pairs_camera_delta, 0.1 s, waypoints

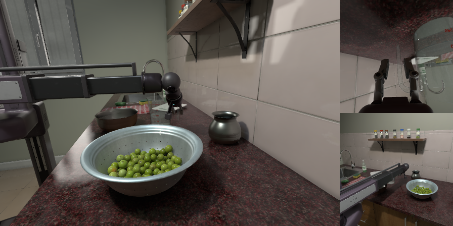R 35 -6 784, 16 56 81, -96 -10 26, 26. Camera 293, -4 -96 -27

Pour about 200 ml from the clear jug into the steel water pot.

position x=+5 y=-6 z=+22 rotation rx=+0.0 ry=+0.2 rz=+0.2
